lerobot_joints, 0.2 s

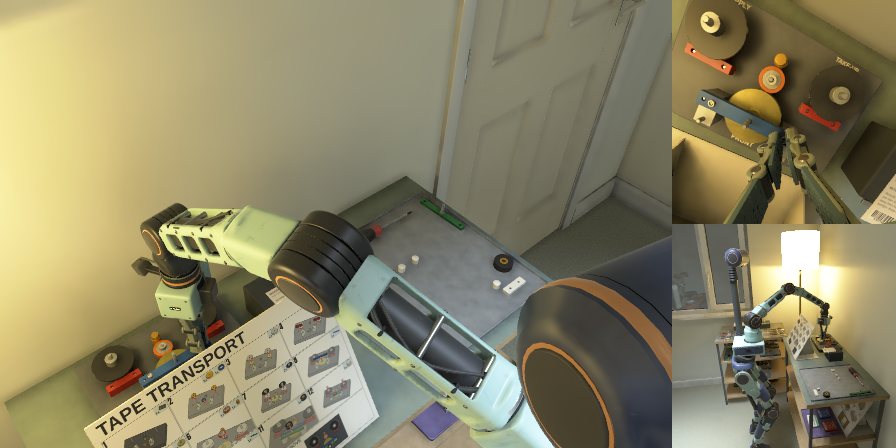R joints -26 53 -18 71 17 58 144, 624 170 100, 0 0 -100, 66 -75 0, 8. Torso joints 373. Base. Camera -60 420 1056, 55 -46 -70, -65 -76 0
{"j1.pos": -26.4, "j2.pos": 53.4, "j3.pos": -18.3, "j4.pos": 71.0, "j5.pos": 17.2, "j6.pos": 58.0, "j7.pos": 144.4, "grip.pos": 5, "t1.pos": 373.4, "forward.pos": 0.0, "left.pos": 0.0, "turn_left.pos": 0.0}

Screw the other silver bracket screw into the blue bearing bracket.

{"j1.pos": -27.6, "j2.pos": 53.8, "j3.pos": -20.5, "j4.pos": 71.1, "j5.pos": 19.3, "j6.pos": 58.3, "j7.pos": 153.4, "grip.pos": 16, "t1.pos": 373.5, "forward.pos": 0.0, "left.pos": -0.1, "turn_left.pos": 0.0}
